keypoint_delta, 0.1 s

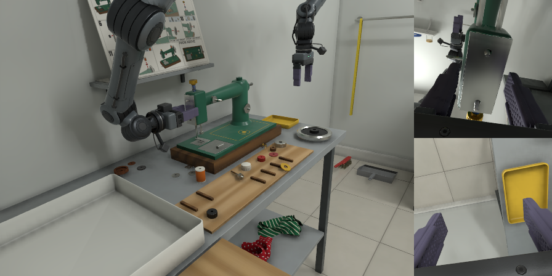R 404 268 1292, 0 100 0, -68 0 -73, 94. L -84 269 951, 68 0 73, -73 0 68, 56. Base. Camera 449, -3 36 93, 100 7 0

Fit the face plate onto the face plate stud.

R500500500 L500500501497500503504500496 B500500500
